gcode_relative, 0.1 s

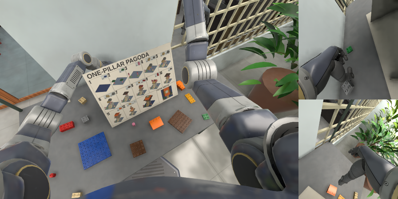R 689 -281 296, 0 0 -100, 58 -82 0, 96, tips 15 -12 123, 21 106 124, 4 106 125, -13 107 122, -28 104 102. L 649 153 36, 0 0 -100, -70 71 0, 14, tips 18 -26 106, 17 -67 108, 6 -44 75, -10 -40 66, -21 -39 59. Base. Camera 102 -8 645, 51 -6 -86, -12 -99 0

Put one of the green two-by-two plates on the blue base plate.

T2 G91 G1 X-0.1 Y-1.1 Z0.9 A-0.5 B0.1 C0.5 S37.1
T2 M100 (thumb) -1.2 4.3 8.3
T2 M100 (index) -0.2 -8.4 12.1
